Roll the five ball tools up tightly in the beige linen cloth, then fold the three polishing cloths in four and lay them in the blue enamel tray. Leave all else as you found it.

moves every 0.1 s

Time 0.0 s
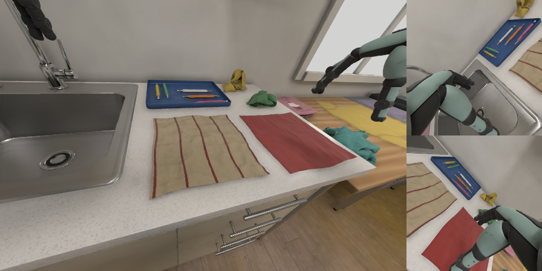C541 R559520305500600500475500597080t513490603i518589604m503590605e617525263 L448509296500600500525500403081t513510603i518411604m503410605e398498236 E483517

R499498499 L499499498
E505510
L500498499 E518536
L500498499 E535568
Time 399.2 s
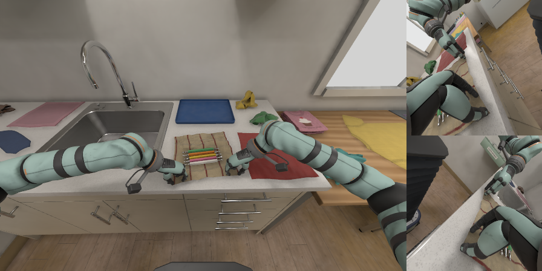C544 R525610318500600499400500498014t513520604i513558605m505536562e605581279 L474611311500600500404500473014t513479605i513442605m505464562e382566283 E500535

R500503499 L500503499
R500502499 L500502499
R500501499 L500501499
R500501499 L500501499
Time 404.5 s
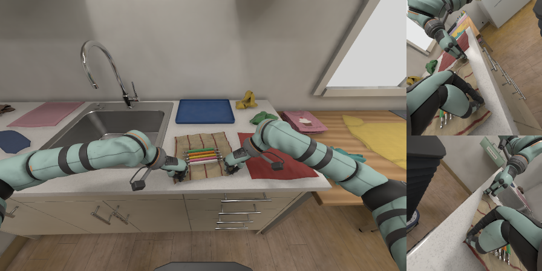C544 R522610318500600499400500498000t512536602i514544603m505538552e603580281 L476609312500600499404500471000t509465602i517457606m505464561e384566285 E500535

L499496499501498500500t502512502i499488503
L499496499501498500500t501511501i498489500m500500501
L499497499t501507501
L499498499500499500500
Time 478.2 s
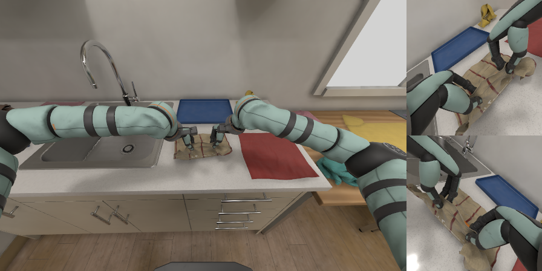C544 R508596338478594476466516593000t515539602i519546605m505542604e592564295 L486596335528594483493484402000t515459601i519452606m504468602e400543298 E500535

R499497502498500499500 L499497502498500499500
R500497501498500499500 L499497502498500499500
R500497501498500500500 L499497501498500500500
R499497502498500500500 L500497501498500500500
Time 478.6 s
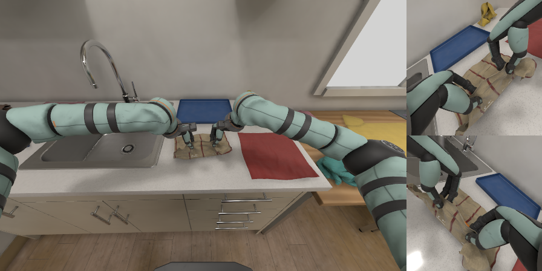C544 R507595339478594473466519592000t515539602i519546605m505542604e591563295 L486595336529594480493481402000t515459601i519452606m504468602e400542298 E500535

R500497502498500499500 L500497501498500500500
R500497501497500499500 L499497502498500500500
R499497501 L499497502498500500500
R499497501498500500500 L500497501498500499500
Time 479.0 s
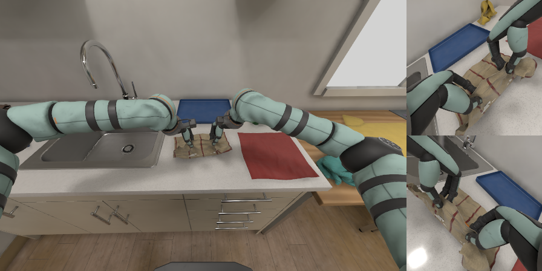C544 R507594340479593469466523591000t515540602i519546605m505542604e589562297 L485594337529593476493478403000t515459601i519452606m504468602e401542298 E500535

hold
hold
R500498499
hold
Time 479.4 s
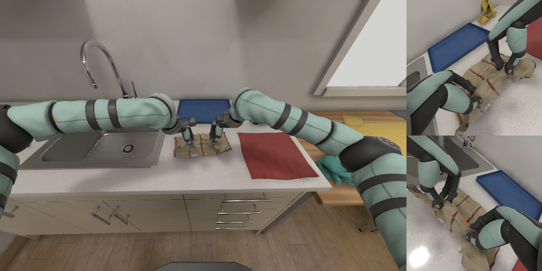C544 R507594341479592468466524591000t515540602i519546605m505542604e588561297 L485594337529592475493477403000t515459601i519452605m504468602e401542298 E500535

hold
hold
hold
hold
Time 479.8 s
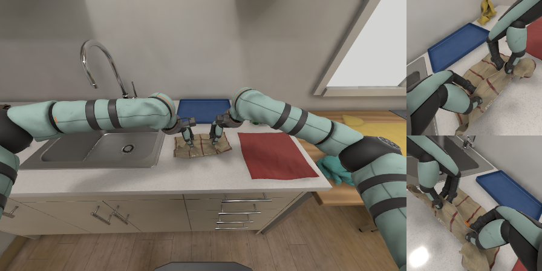C544 R507594341479592468466524591000t515540602i519546605m505542604e588561297 L485594337529592475493477403000t515459601i519452605m504468602e401542298 E500535

hold
R500499501498500500500 L499499502498500500500
R499499504496500499500 L499499505496500500500
R499500506496500499500 L499500505495500499500
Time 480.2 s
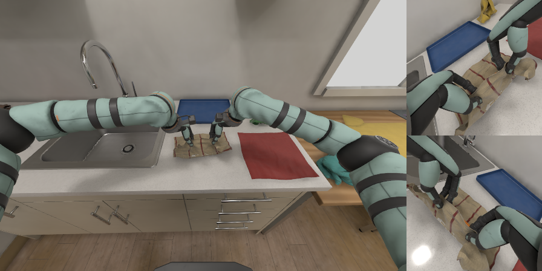C544 R507594341479592466466526590000t515540602i519546605m505542604e587561298 L485594338529592473493474404000t515459601i519452605m504468602e401542298 E500535

R499500506496500500500i497479489 L499500505495500499500
R499500505496500499500 L499500505496500499500
R499500505496500499500 L499499505496500499500
R499500504496500499500 L499500505496500500500
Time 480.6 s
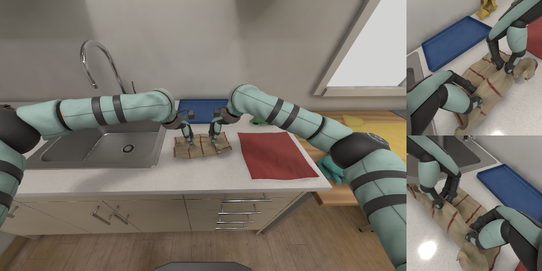C544 R506595344480589459466533588000t515540602i519546605m505542604e584560299 L485595341531589466492467406000t515459601i519452605m504468602e403544299 E500535

R499501504496500499500 L499501505496500500500
R499501505496500500500 L499501505496500499500
R499501505496500500500 L499501505496500499500
R499501505496500499500 L499501505496500499500
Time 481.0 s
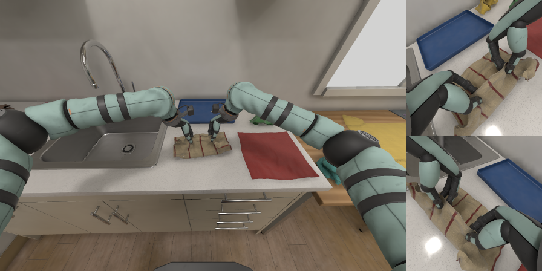C544 R506596347481587454466538586000t515540602i519546605m505542604e580560301 L484596343531587461492461408000t515459601i519452605m504468602e405545300 E500535

R499501504496500499500 L499502504496500499500
R499502504497500499500 L500502504496500500500
R500502504497500499500 L500502504497499500500
R500502503497500500500 L499502503498499500500
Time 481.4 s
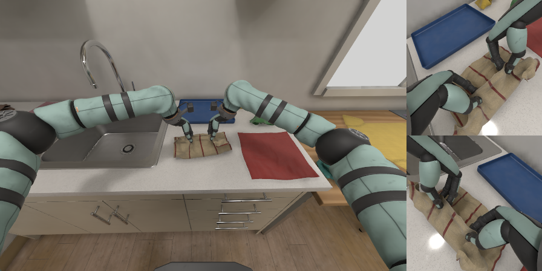C544 R506597349482583448467545583000t515540602i519546605m505542604e576560302 L484597346532583455492455411000t515459601i519452605m504468602e407546301 E500535

R499503503497500500500 L499503503497500500500
R500502503498500499500 L499503503497500499500
R500502503498500499500 L499502504498500499500
R499502503498500500500 L500502503498500500500
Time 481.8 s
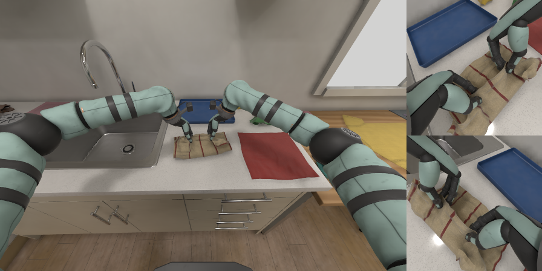C544 R506599351483581444467549581000t515540602i519546605m505542604e573560303 L484599348533581452492451413000t515459601i519452605m504468602e408548302 E500535

R499502503498500500500 L500502502
R500502502 L500502502499500500500
R500503501499500500500 L500502502499500500500
R500503502 L499502502499500500500
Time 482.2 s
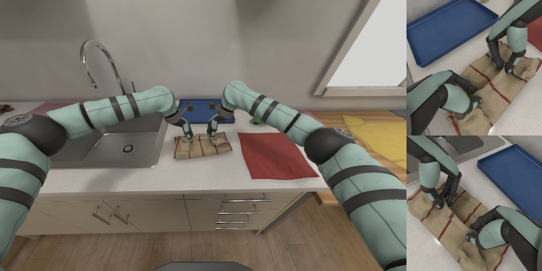C544 R505601353483580442467551580000t515540602i519546605m505542604e570561303 L484600349533580450492449414000t515459601i519452605m504468602e410549302 E500535

R500502502499500499500 L499502502498500499500
L500501501
L500499499500500500500
hold
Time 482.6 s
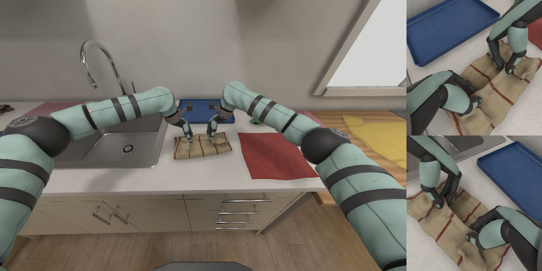C544 R505602353483579441468552579000t515540602i519546605m505542604e569561304 L483602350533579448491448415000t515459601i519452605m504468602e411550303 E500535

hold
hold
R500499499
L500499500
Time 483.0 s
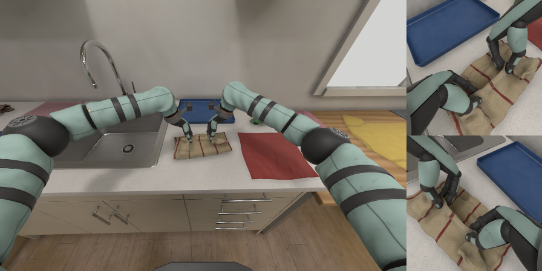C544 R505602353483579442468552579000t515540602i519546605m505542604e568561304 L483601350533579448491448415000t515459601i519452605m504468602e411550303 E500535

R500500500 L500501501
R500502502 L500502502
R500503503 L500502502
R499502502 L499502502
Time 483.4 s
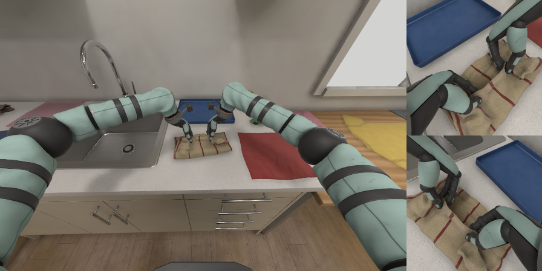C544 R505603355483579441468552579000t515540602i519546605m505542604e567562304 L483603351533579448491448415000t515459601i519452605m504468602e411551303 E500535

R499502502 L499503502
R500502502500500500500 L500502503
R500501502 L500501503
R500500502 L500500502
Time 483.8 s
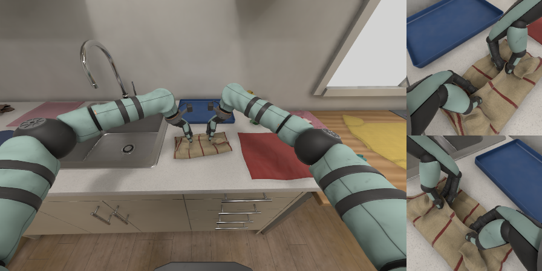C544 R505604357483579441468552579000t515540602i519546605m505542604e565562304 L483604353533579448491448415000t515459601i519452605m504468602e413552303 E500535

R500499502 L499499502
R500499502 L499499502
R500499503 L500499503
R499499502 L500499503
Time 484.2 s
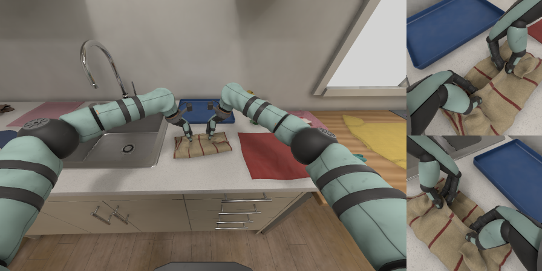C544 R505605358483579441468552579000t515540602i519546605m505542604e563562304 L483605355533579448491448415000t515459601i519452605m504468602e414553304 E500535

R499499502 L500499502
R500499502 L500499502
hold
L500499499
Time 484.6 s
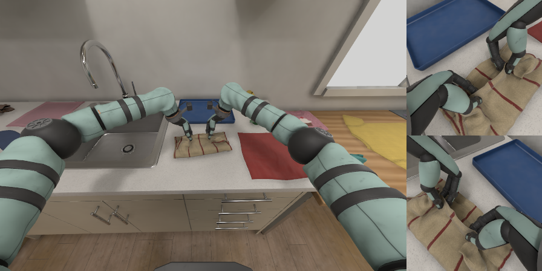C544 R504605359483579441468552579000t515540602i519546605m505542604e561562305 L483605356533579448491448415000t515459601i519452605m504468602e415553304 E500535

hold
hold
hold
hold
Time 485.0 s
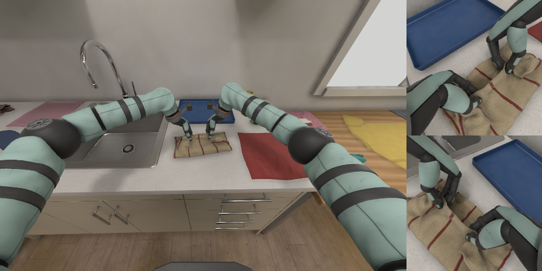C544 R504605359483579441468552579000t515540602i519546605m505542604e561562305 L483605356533579448491448415000t515459601i519452605m504468602e415553304 E500535

R501498498
hold
hold
hold
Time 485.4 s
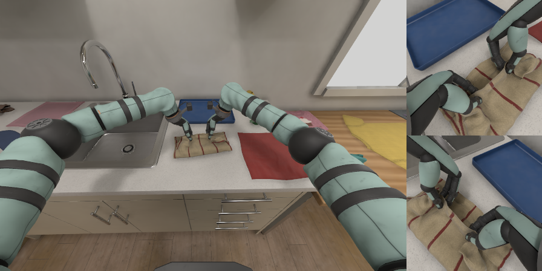C544 R505605359483579441468552579000t515540602i519546605m505542604e561562305 L483605356533579448491448415000t515459601i519452605m504468602e415553304 E500535

R501501498502500501500 L500501498502500500500
R501503498504500501500 L500503498504500501500
R500504497504500501500 L500504498504500501500
R500504497504500501500 L501504498504500501500
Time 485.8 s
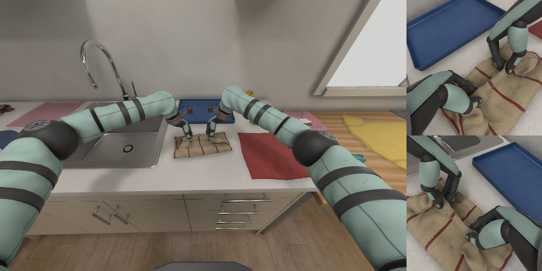C544 R504607359482582445467547582000t515540602i519546605m505542604e564563304 L483607356532582452492452412000t515459601i519452605m504468602e413554304 E500535

R501503497505500501500 L500503497505500501500
R501502496505500501500 L500502496505500500500
R501502495504500500500 L501501496504500500500
R501501495504500500500 L501501496504500501500
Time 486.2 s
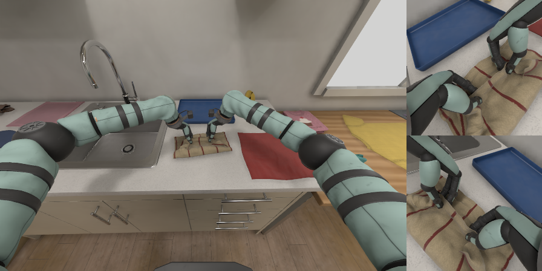C544 R505609358482586452467541585000t515540602i519546605m505542604e569565303 L483609355532585458492459409000t515459601i519452605m504468602e411554303 E500535

R500501496504500501500 L500502496505500501500
R501501496504500501500 L500501495504500501500
R501500497 L501500496502500500500
L501499498501500500500
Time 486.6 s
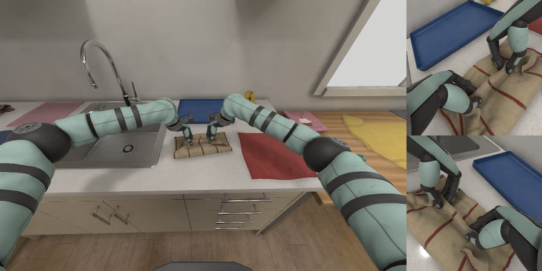C544 R505610357481587455466537587000t515540602i519546605m505542604e572567302 L483610354531587462492463407000t515459601i519452605m504468602e409554302 E500535

hold
hold
hold
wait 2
R500499497 L500499498
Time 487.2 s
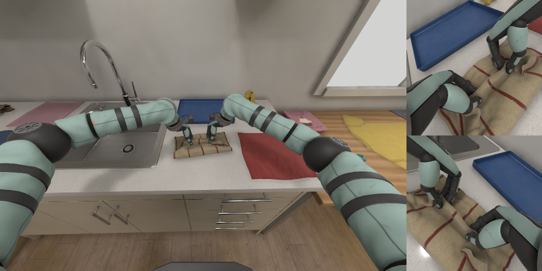C544 R505610357481587455466537587000t515540602i519546605m505542604e572567302 L483610354531587463492463407000t515459601i519452605m504468602e409554302 E500535

R501499496 L500499496
R501499495 L500499495
R501499495 L501499496
R501499495 L501499496
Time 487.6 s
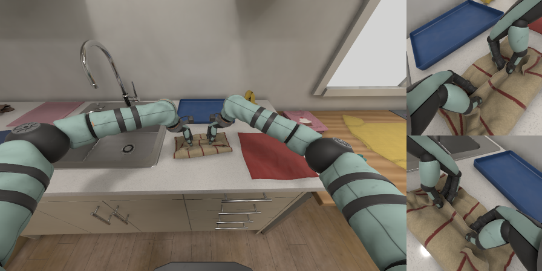C544 R505610356481587455467537587000t515540602i519546605m505542604e573567302 L483610353531587463492463407000t515459601i519452605m504468602e409554302 E500535

R501499495 L501499495
R500499495 L500499495
R500499496 L500499496
R500499497 L500499497
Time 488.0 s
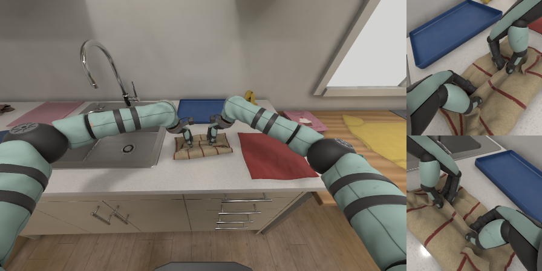C544 R505610355481587455467537587000t515540602i519546605m505542604e574568301 L483610352531587463492463407000t515459601i519452605m504468602e408554302 E500535

Lt502480488i497521490
Lt501484491i498518492m500502499
Lt501486493i498517493m500501500
Lt501485492m500502499
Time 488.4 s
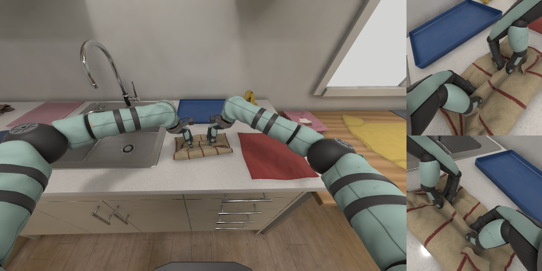C544 R505610355481587455467537587000t515540602i519546605m505542604e574568301 L483610352531587463492463407000t517459602i521452606m504467603e408554302 E500535

Lt501484492i498519492m500503498
Lt500483491i493516493
Lt500482490i493516492m500504497
Lt502482490i495518491
Lt502481489i497520490
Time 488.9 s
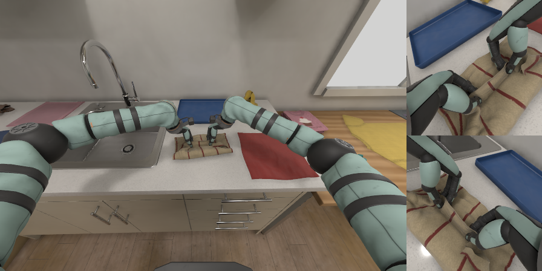C544 R505610355481587455467537587000t515540602i519546605m505542604e574568301 L483610352531587463492463407000t514458601i520453606m504467602e408554302 E500535

Lt502480488m500505497
Lt502479487i496521489
R501498500t501518490i498483492m499495497
R500497502t499506497i498492496m499500499
R500496504t498489502i500505500m499509502
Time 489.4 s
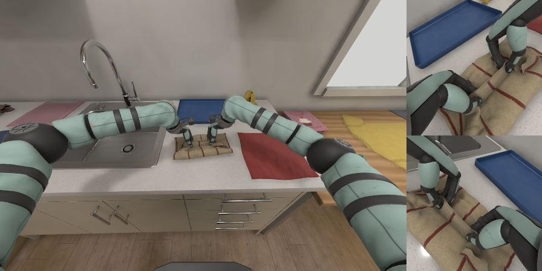C544 R505610355481587455466537587000t514540602i517546605m504542603e574567301 L483610352531587463492463407000t514458601i520453606m504467602e408554302 E500535

R500495504t499486502i501507500m499511502
R500495503t499485502i501506500m499511501
R501495502t500492501i500504500m500505500
R501495501t500498500i500501500m500501500
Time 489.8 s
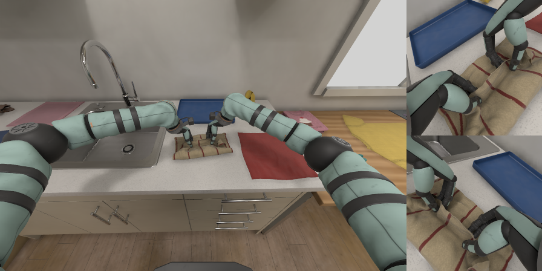C544 R505609357481587455466537587015t513525604i518553605m503554605e572566302 L483610352531587463492463407000t514458601i520453606m504467602e408554301 E500535

R501495500
Rt500501500m500499500
hold
R500498499
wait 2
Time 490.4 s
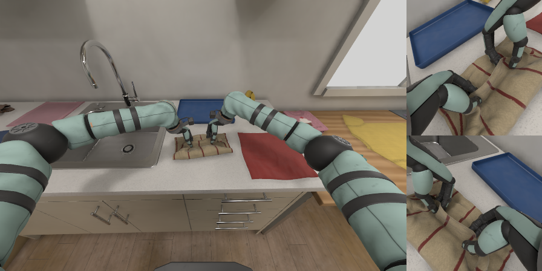C544 R505608358481587455467537587014t513526604i518553605m503553605e572566302 L483610352531587463492463407000t514458601i520453606m504467602e408554301 E500535

R499497500
R498496501
R498496501
R498496501
